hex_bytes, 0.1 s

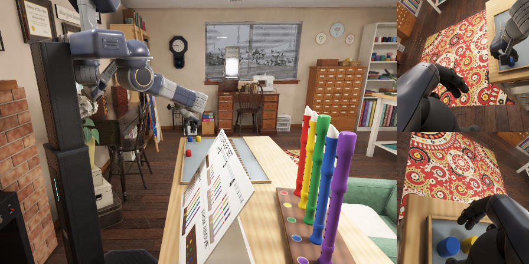R -57 431 1434, 0 100 0, 48 0 88, 52, tips 15 13 124, 23 80 126, 6 80 125, -10 40 66, -21 40 59. L -301 168 1441, 0 100 0, -90 0 -44, 50, tips 15 -15 124, 23 -79 126, 7 -79 125, -10 -41 66, -21 -39 59. Base. Camera 496, 0 29 96, 100 1 0

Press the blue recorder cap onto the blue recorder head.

7F180A7FF8008008007658008008008008008008008008008008008008008008008008008008008008007C7800800800800800800800800800800800800800800800800800800
